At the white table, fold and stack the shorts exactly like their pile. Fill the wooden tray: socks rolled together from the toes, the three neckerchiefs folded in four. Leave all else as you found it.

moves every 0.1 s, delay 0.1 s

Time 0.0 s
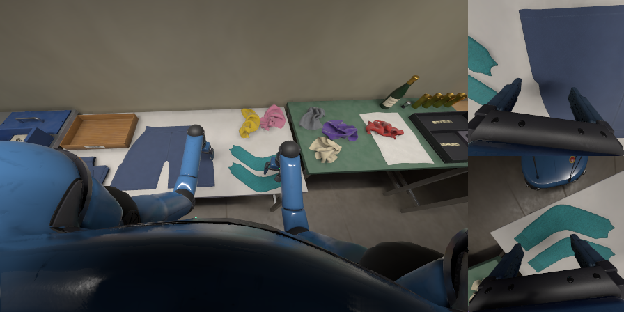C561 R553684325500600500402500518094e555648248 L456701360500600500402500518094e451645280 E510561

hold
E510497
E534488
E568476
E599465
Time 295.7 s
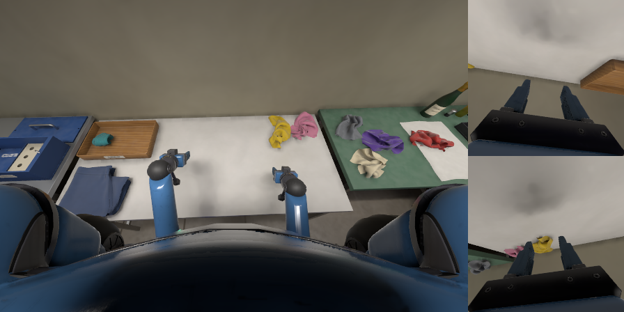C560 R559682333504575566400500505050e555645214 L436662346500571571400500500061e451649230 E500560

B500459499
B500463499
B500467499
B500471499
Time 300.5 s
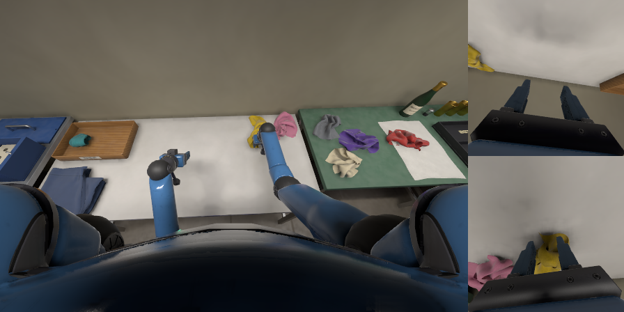C560 R539706386496596527401500483042e549634293 L436663346500571571400500500061e449649230 E500560

R500512502
R500509502
R500507501
hold
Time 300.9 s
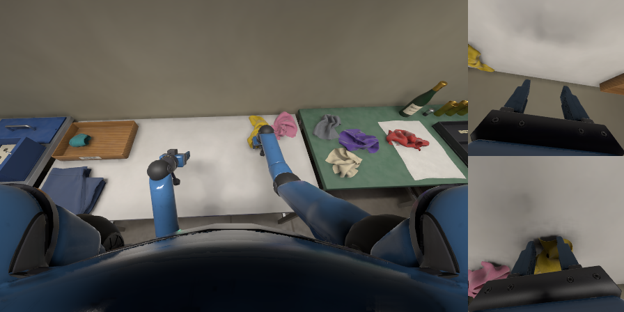C560 R539710387496596527401500483042e549633295 L436662346500571571400500500061e449649230 E500560

hold
hold
hold
hold
R500500501
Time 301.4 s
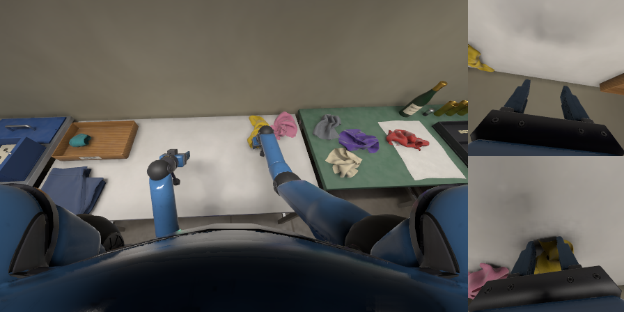C560 R539711387496596527401500484042e549633295 L436662346500571571400500500061e449649230 E500560

R500501502
R500501502
R500500502
hold
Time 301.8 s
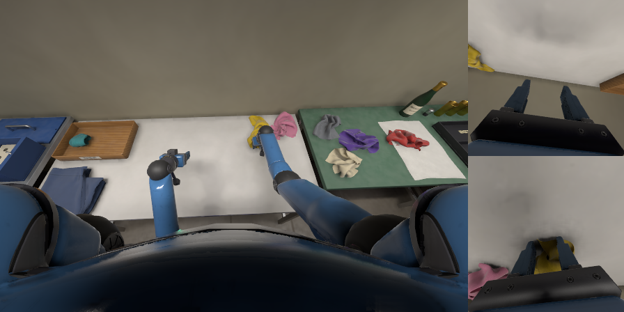C560 R539711388496596527401500484042e549632296 L436663346500571571400500500061e449649230 E500560

hold
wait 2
R500500499500500500494
hold
hold
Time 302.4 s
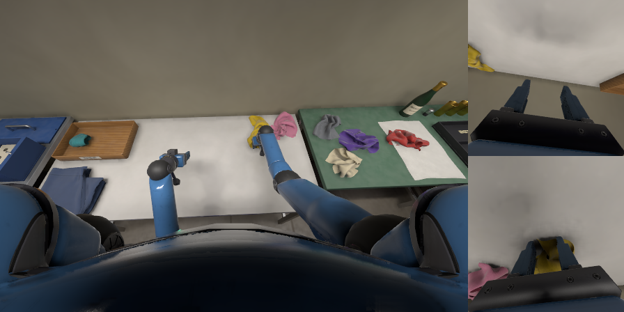C560 R539711388496596527401500484042e549632296 L436663346500571571400500500061e449649230 E500560

hold
R500499500500500500494
hold
R500500500
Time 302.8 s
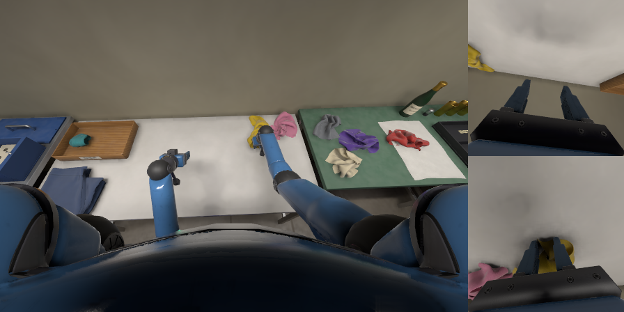C560 R539711388496596527401500484030e549632296 L436663346500571571400500500061e449649230 E500560

R500500500500500500494
hold
R500500500500500500493
hold
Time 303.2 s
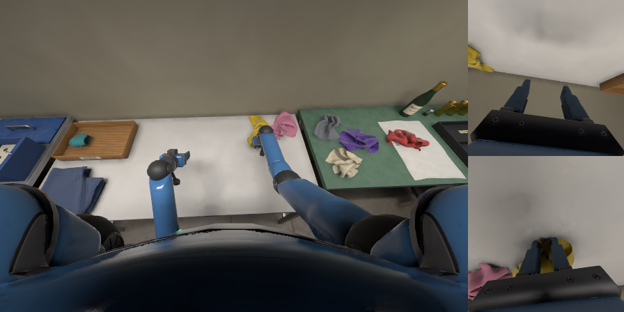C560 R539711388496596527401500484017e549632296 L436663346500571571400500500061e449649230 E500560

hold
hold
R500499500500500500494
hold
hold
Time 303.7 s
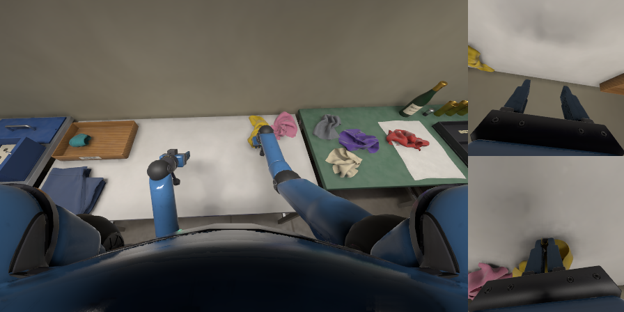C560 R539711388496596527401500484012e549632296 L436663346500571571400500500061e449649230 E500560

R500500500500500500496
hold
hold
R500500499500500500495
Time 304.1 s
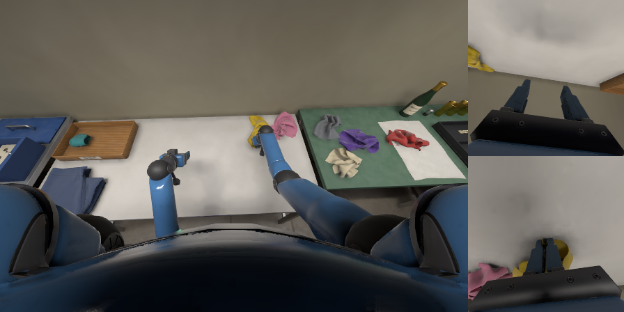C560 R539711388496596527401500484010e549632296 L436663346500571571400500500061e449649230 E500560

R500500499500500500495
hold
R501500500
hold
R500500500
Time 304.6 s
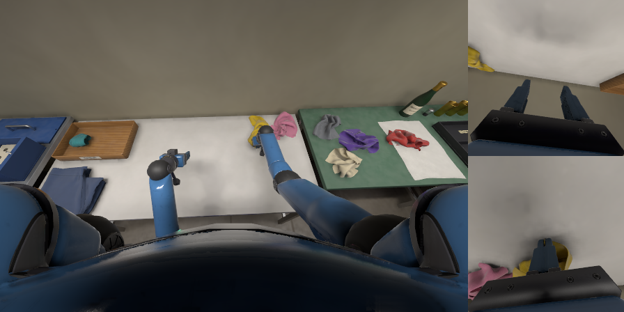C560 R539711388496596527401500484003e549632296 L436662346500571571400500500061e449649230 E500560

hold
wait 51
R500496500501498500500
R499492499502496499500
R498485498503496499500
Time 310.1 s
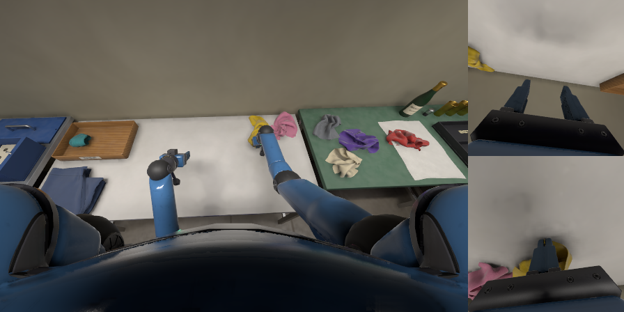C560 R539710388496596528402501482003e549633294 L436663346500571571400500500061e449649230 E500560

R496480497503496499500
R496476497502496499500
R495473496502497499500
R495471496503497500500
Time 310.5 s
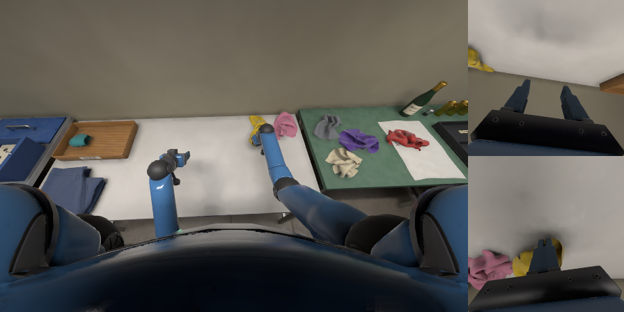C560 R537701387495595531403503476003e549637289 L436662346500571571400500500061e449649230 E500560

R495472496503496499500
R494472496505493498500
R493471495507491498500
R493469494508490497500
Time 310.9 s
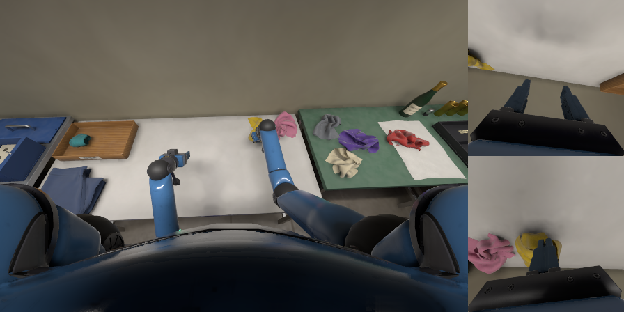C560 R535688385494593537405507468003e549640283 L436663346500571571400500500061e449649230 E500560

R492468493509490497500
R491466492509490497500
R490464492509490497500
R490463492509490497500
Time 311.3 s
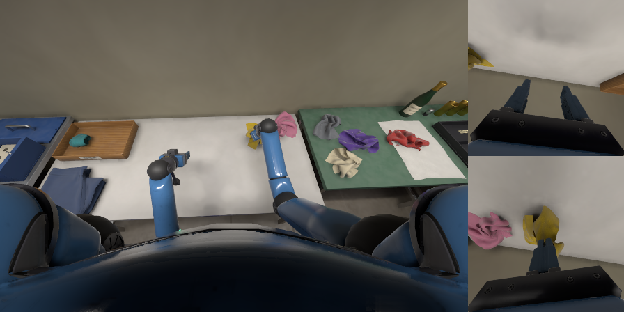C560 R531674382492587548412517456003e549643277 L436662346500571571400500500061e449649230 E500560

R490463491509490497500
R489462491509490497500
R489462492508490497500
R489462492509490497500
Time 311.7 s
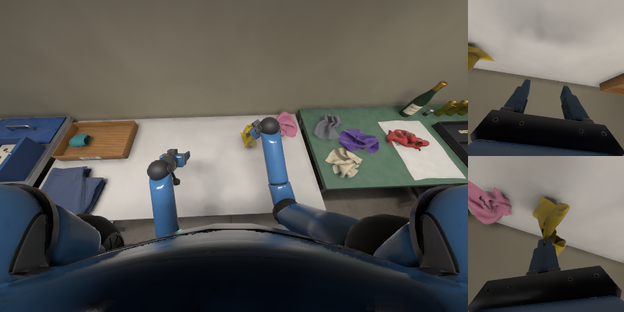C560 R526657378488580558420527446002e548644273 L436663346500571571400500500061e449649230 E500560

R489462492509490497500
R489463493509490497500
R490464494509490497500
R490464495509491496500
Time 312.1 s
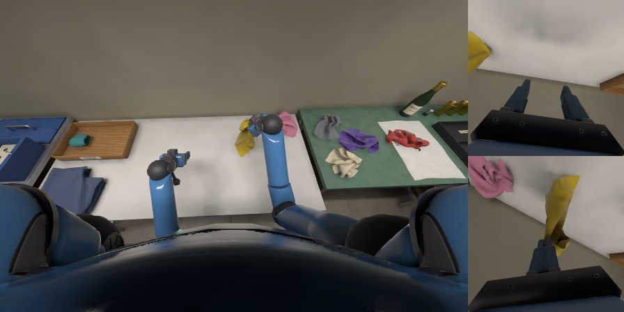C560 R522641375482572567431539439002e547644272 L436663346500571571400500500061e449649230 E500560

R489463495509492495500
R488461494509492495500
R488459494509492495500
R487458495509492494500
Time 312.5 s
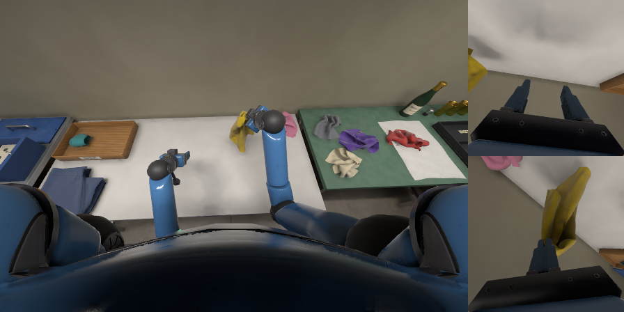C560 R517624372478564573442552437002e545643276 L436663346500571571400500500061e449649230 E500560

R487457495509493494500
R487456495510493495500
R487457495510492495500
R487458495509492494500
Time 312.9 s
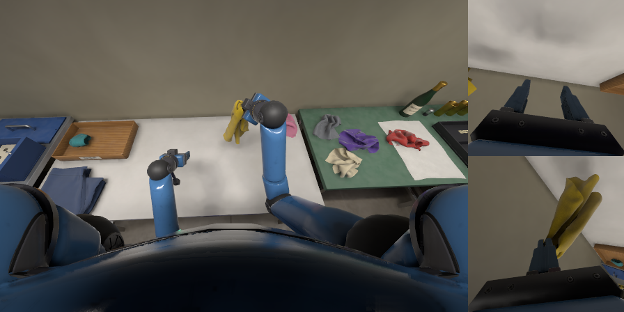C560 R511605370474555579454566440002e540639283 L436663346500571571400500500061e449649230 E500560

R487459495509492494500
R488461496510492495500
R489464496509492495500
R490467496509492494500
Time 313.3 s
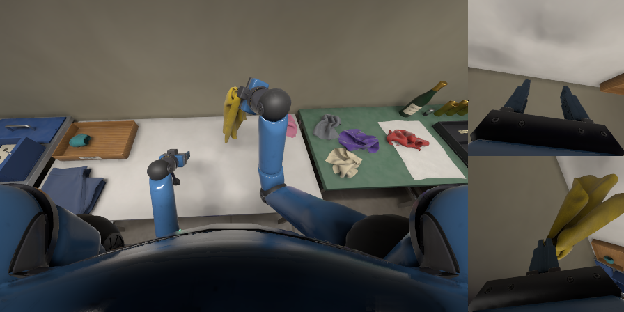C560 R506589368470547583466576444002e536635289 L436663346500571571400500500061e449649230 E500560

R491471496510492494500
R493476497510492495500
R494480498509493495500
R496486499509493494500
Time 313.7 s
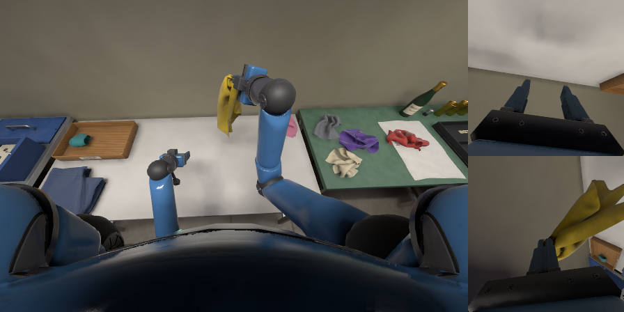C560 R502575366462537585481587454002e533630295 L436663346500571571400500500061e449649230 E500560

R497492499509493495500
R500496499506495497500
hold
R500500500
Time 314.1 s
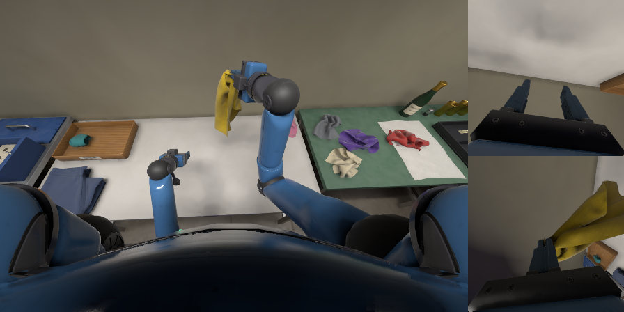C560 R501572366458531585490592462002e534631295 L436663346500571571400500500061e449649230 E500560

hold
hold
hold
hold
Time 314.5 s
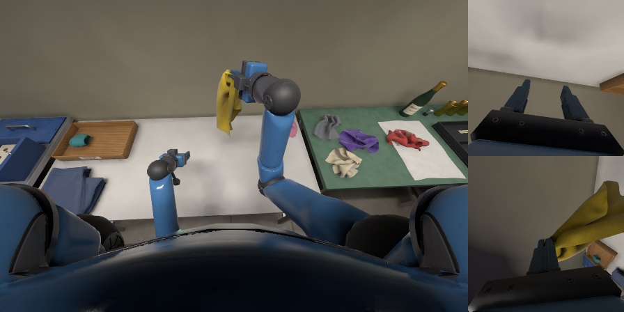C560 R501572366457531585490592462002e535631295 L436663346500571571400500500061e449649230 E500560

hold
hold
hold
hold
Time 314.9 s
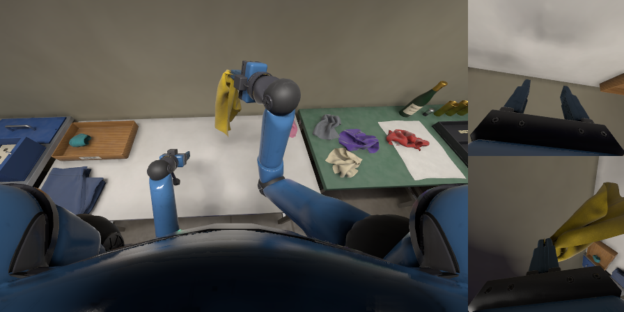C560 R501572366457531585490592462002e534631295 L436662346500571571400500500061e449649230 E500560

hold
hold
hold
hold
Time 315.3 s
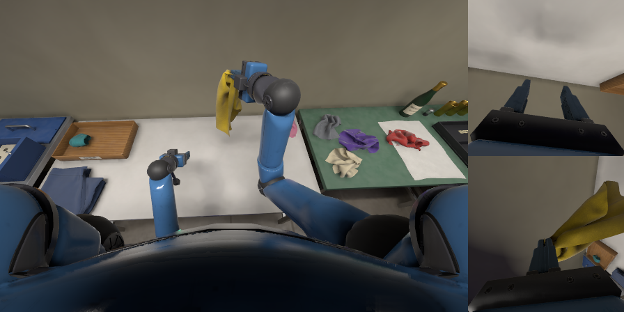C560 R501572366457531585490592462002e534631295 L436663346500571571400500500061e449649230 E500560

hold
hold
hold
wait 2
L505498499503503499500
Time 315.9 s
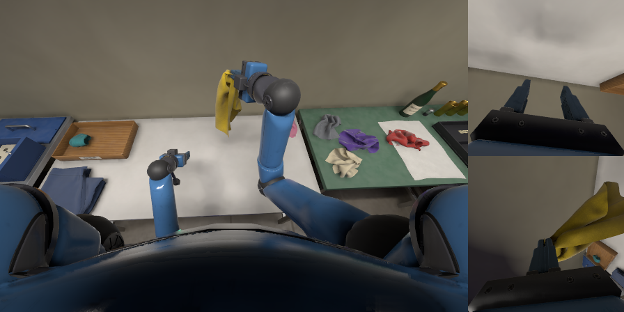C560 R501572366457531585490592462002e534631295 L436663346500571571400500500061e449649230 E500560

L509497498507506498500
L512496497508508498500
R500499499 L514495496508508498500
L516494496508508497500
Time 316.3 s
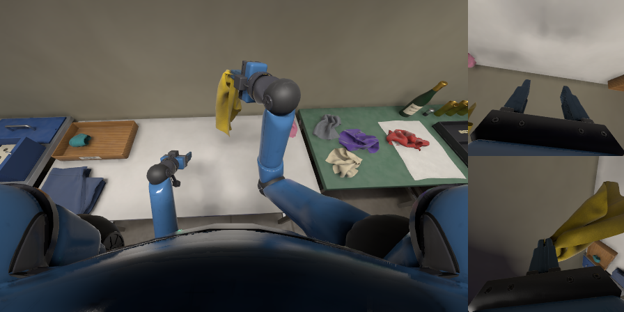C560 R501572366457531585490592462002e534631295 L440661345509564576400502509061e450647224 E500560

L517494496508507497500
L519494496508507498500
L520494496508508498500
L520493496508508497500
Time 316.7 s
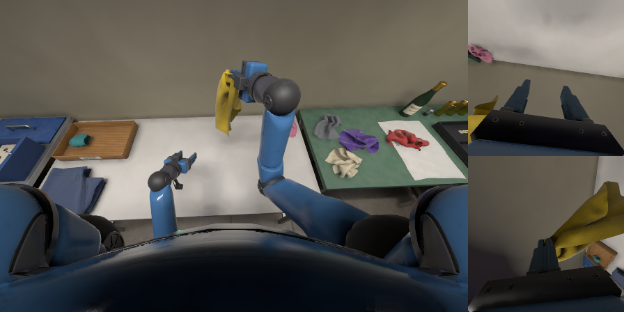C560 R501572366457531585490592462002e534631295 L448659343519554582402504521061e451646218 E500560

L520494495508508497500
L521494495508508497500
L521493496508508498500
L520493496508508498500
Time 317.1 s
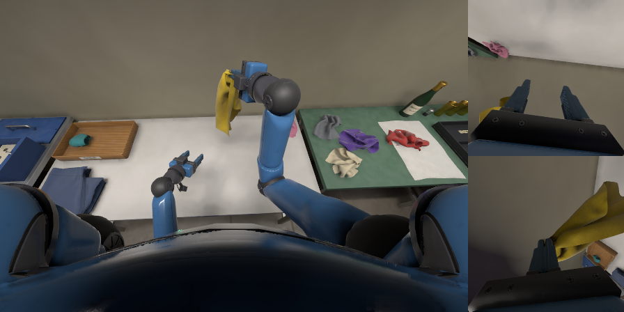C560 R501572366457531585490592462002e534631295 L457656341531543585406505533061e451644213 E500560

L520494495508508497500
L519494496508507497500
L518495496508507498500
L517495496508508498500
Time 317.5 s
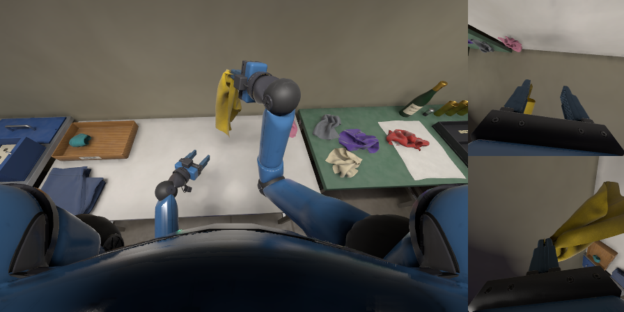C560 R501572366457531585490592462002e534631295 L466653339542531585410503544061e450643210 E500560

L515495497507508497500
L513496497507508497500
L510496498508508498500
L506497499
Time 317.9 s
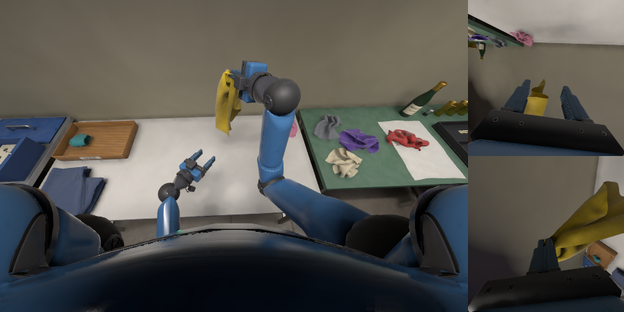C560 R501572366457531585490592462002e534631295 L471652338552522583415501553061e451643210 E500560

hold
hold
L500500499500500499500
hold
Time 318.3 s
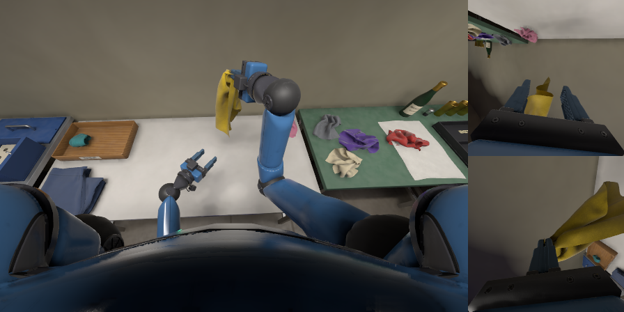C560 R501572366457531585490592462002e534631295 L473651338555518581417500556061e451643211 E500560

hold
L501499500499498501497
L502498500498495501495
L504495500498494501500
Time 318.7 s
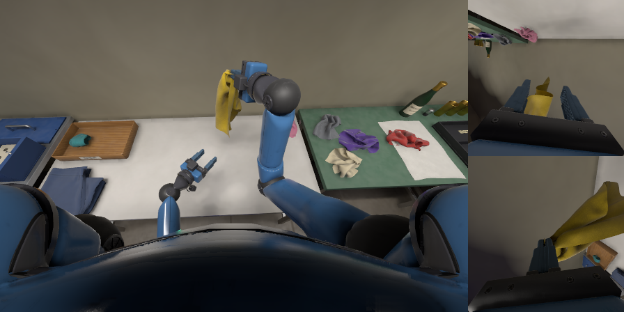C560 R501572366457531585490592462002e534631295 L473651338553519582416500554060e450643209 E500560

L506491500499494501500
L507489499499494501500
L508488499499494500496
L510486500498494500500
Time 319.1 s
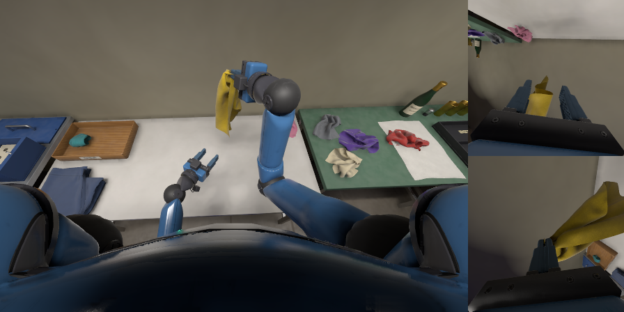C560 R501572366457531585490592462002e534631295 L476647338545521587411500546052e443642207 E500560

L511485500498494501500
L511484500499494501500
L512485500499494501496
L512485500498494500500
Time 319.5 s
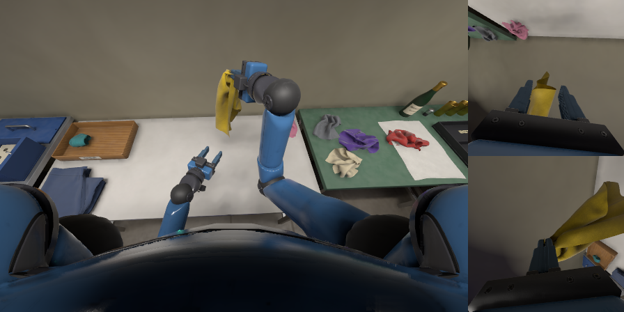C560 R501572366457531585490592462002e534631295 L481641338537523590408500538048e436643210 E500560

L511485500498494500500
L511485500499494501500
L511487500499494501497
L510489501498494501500
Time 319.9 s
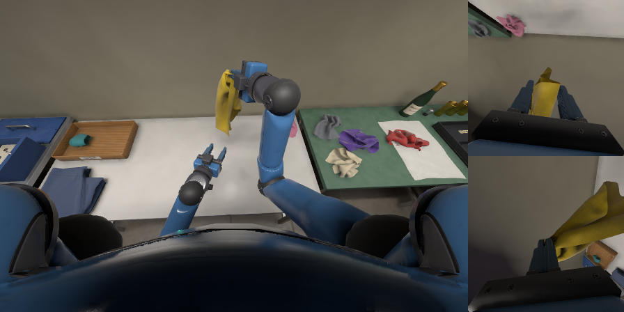C560 R501572366457531585490592462002e534631295 L486634337529526592405500530045e432645218 E500560

L509491501498494500500
L508492502500493500500
L508493504502493500500
L508494506503494500500
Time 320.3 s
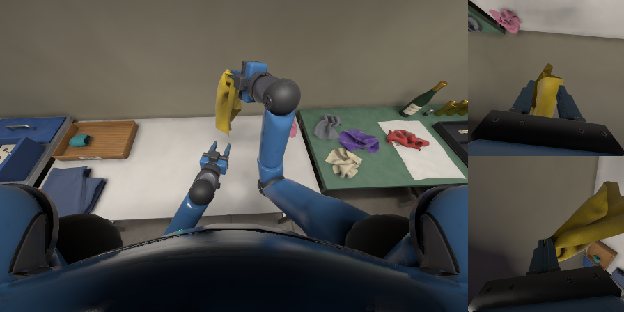C560 R501572366457531585490592462002e534631295 L490631338519527594402500520045e433647227 E500560

L508495507503493500500
L507495507503493499500
L505497505503494499500
L502499502502496500500
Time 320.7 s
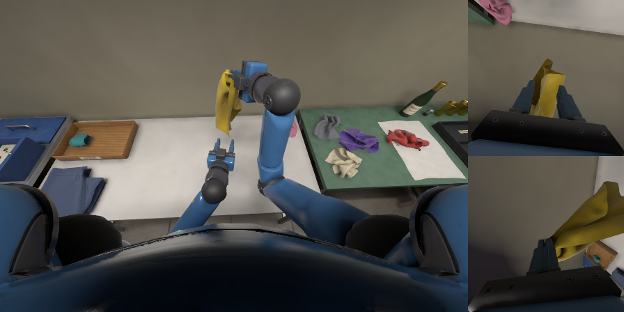C560 R501572366457531585490592462002e534631295 L493628341510522597400500510045e436648233 E500560

hold
L499499500
hold
hold
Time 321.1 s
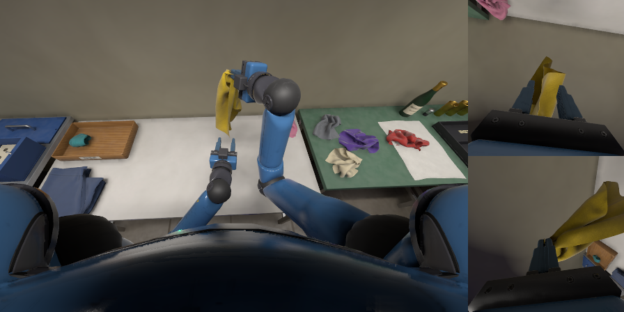C560 R501572366457531585490592462002e534631295 L493628342507521598400500508045e437649233 E500560

L501501504
L502502509
L503503512
L503504514
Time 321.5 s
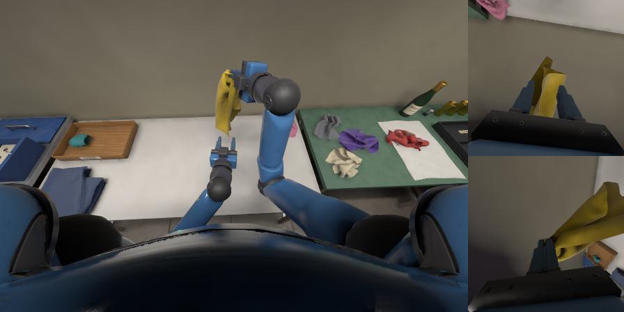C560 R501572366457531585490592462002e534631295 L494629344507521598400500507045e439649235 E500560

L503504515
L503504514
L503503512
L502502510
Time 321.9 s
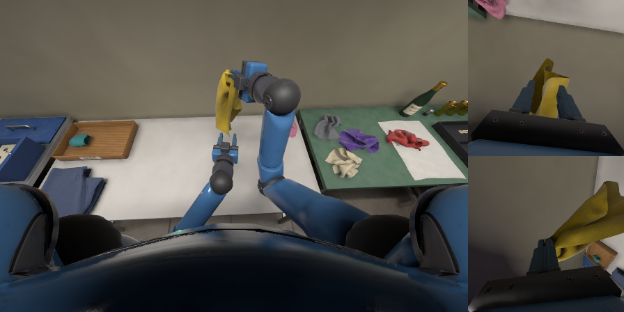C560 R501572366457531585490592462002e534631295 L495631351507521598400500508045e442649238 E500560

L501501505
L500500501
hold
L500499500500500500488
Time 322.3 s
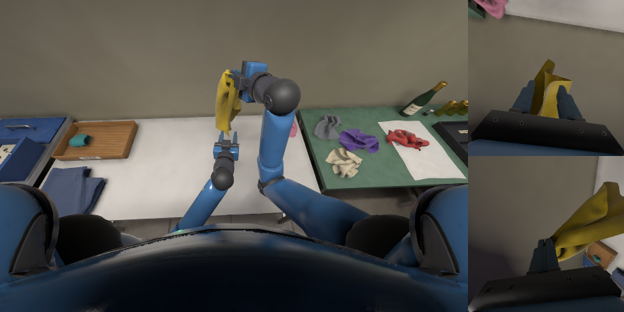C560 R501572366457531585490592462002e534631295 L495631353507521597400500508045e443649239 E500560

hold
hold
hold
hold
hold
